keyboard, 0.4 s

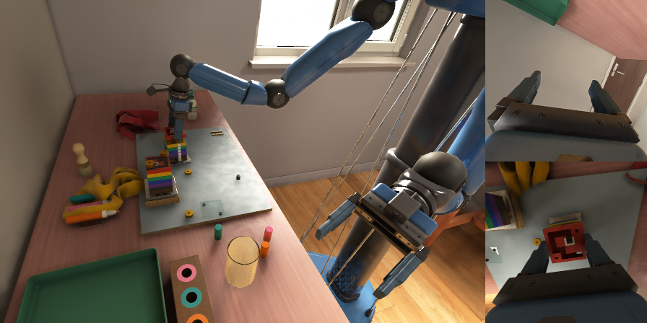R -195 488 833, -14 99 -7, -42 0 91, 67. L 187 319 228, -76 31 -57, 63 13 -77, 94. Base. Camera 626, 6 59 81, 100 -9 0

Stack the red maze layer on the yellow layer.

R> f9 x10
